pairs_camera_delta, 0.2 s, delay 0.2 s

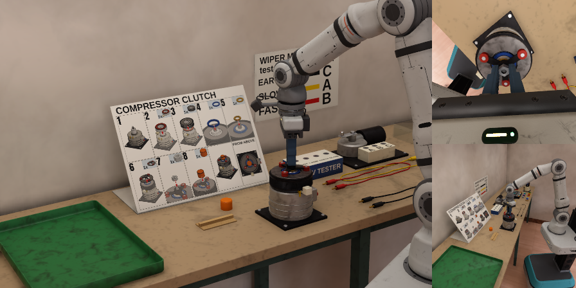R 192 38 1826, 3 95 31, -1 -31 95, 16. Base. Camera 781, -3 -95 -32

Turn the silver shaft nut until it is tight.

position x=-1 y=+0 z=+0 rotation rx=+0.3 ry=+9.2 rz=+3.1 grip=-16 | base forward=+0 left=+0 turn_left=+0.0
